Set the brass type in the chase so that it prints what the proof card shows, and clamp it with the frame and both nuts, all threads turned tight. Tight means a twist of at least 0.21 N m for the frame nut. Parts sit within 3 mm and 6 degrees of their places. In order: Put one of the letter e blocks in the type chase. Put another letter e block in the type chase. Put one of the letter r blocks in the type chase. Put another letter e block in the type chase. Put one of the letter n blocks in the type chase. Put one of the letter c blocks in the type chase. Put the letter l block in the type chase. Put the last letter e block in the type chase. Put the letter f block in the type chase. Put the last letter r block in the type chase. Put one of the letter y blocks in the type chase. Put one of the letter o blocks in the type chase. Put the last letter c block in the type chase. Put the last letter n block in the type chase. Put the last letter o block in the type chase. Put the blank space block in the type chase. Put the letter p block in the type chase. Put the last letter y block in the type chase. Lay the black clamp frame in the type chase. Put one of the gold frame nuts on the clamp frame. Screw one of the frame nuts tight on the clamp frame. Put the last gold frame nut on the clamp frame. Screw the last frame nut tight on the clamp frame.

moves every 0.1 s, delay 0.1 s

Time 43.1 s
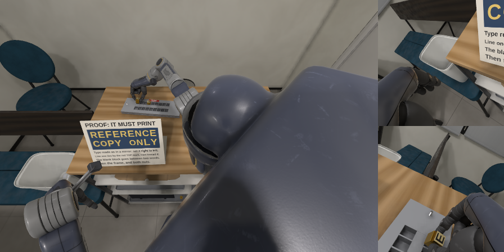C554 R430648402475595480403477510005t516532624i516561625m506544567r490542560l479540555e501598344 L411635276500600500588500453096t515512623i521394624m504394625r487393622l472396602e455630205 E438554

R504499502501500499500
R501499500505500493500
R497500495510500487500
R495502494510500485500
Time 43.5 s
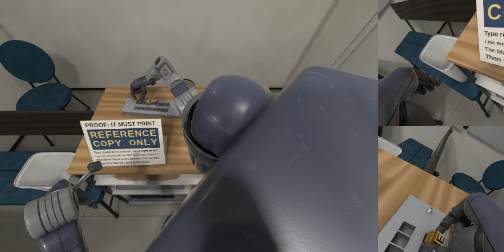C554 R430648403485598488401486508005t516533625i515562626m506544567r490542560l479540555e501600343 L411635276500600500588500453096t515512623i521394624m504394625r487393622l472396602e455630205 E438554

R495503495506500486500
R496502497503500491500
R498502498
hold
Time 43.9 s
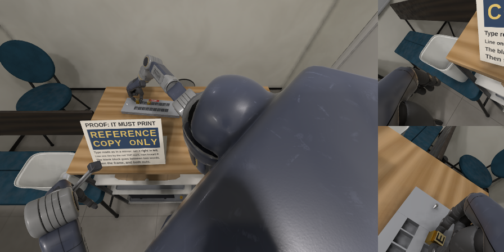C554 R429650402499600493400499508005t516533625i515562626m506544567r490542560l479540555e500599343 L411635276500600500588500453096t515512623i521394624m504394625r487393622l472396602e455630205 E438554

hold
hold
Rt500502499i500497499
Rt501500500i500501500
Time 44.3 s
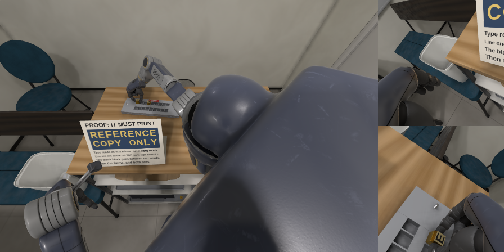C554 R429650402498600493400499508005t515533625i515562626m506544567r490542560l479540555e499599343 L411635276500600500588500453096t515512623i521394624m504394625r487393622l472396602e455630205 E438554

Rt500499500i500502500
Rt500498500i500503500
Rt500496500i500504500
Rt500495500i500503500
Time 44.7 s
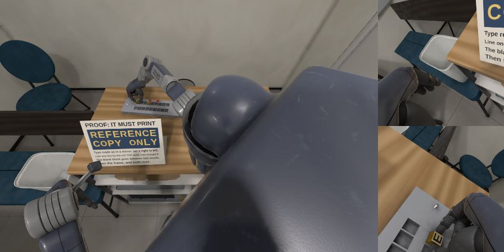C554 R429650402498600493400499508009t516530625i515565626m506544567r490542560l479540555e499599343 L411635276500600500588500453096t515512623i521394624m504394625r487393622l472396602e455630205 E438554

Rt500497500i500501500m500500502r500500502l500500502
Rm500501503r500500503
R501496498m500501504
R501492498m500501503r500500502l500500502
